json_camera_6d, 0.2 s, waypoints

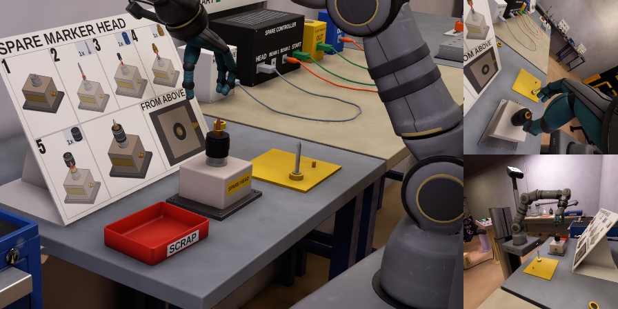R -40 -104 1240, -5 93 35, 78 -18 60, 51, tips 13 7 105, 20 72 106, 5 71 105. Base. Camera 536, 5 -93 -36
{"arm": {"position": [-0.040, -0.104, 1.240], "rotation": [-0.627, -0.308, 0.716, 0.777, -0.183, 0.602], "gripper": 0.051, "thumb": [0.013, 0.007, 0.105], "index": [0.020, 0.072, 0.106], "middle": [0.005, 0.071, 0.105]}, "base": [0.000, 0.000, 0.000]}

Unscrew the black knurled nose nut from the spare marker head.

{"arm": {"position": [-0.041, -0.099, 1.243], "rotation": [-0.576, -0.319, 0.753, 0.816, -0.164, 0.554], "gripper": 0.052, "thumb": [0.013, 0.007, 0.105], "index": [0.020, 0.072, 0.106], "middle": [0.005, 0.071, 0.105]}, "base": [0.000, 0.000, 0.000]}
